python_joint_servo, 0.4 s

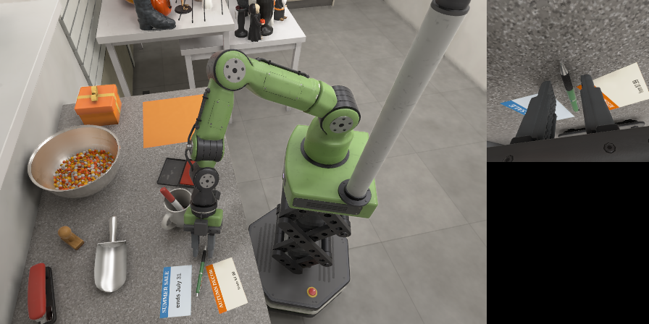R joints -10 58 38 108 3 5 -67, 333 351 26, -4 52 -85, -100 -7 0, 30. Torso joints 306. Camera 176 673 834, 9 -62 -78, -99 -16 0
arm.servo_j([-0.176, 1.020, 0.657, 1.887, 0.050, 0.093, -1.164])
arm.gripper.move(0.030)
torso.move(0.306)

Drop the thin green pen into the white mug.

arm.servo_j([-0.186, 1.042, 0.649, 1.876, 0.050, 0.084, -1.170])
arm.gripper.move(0.009)
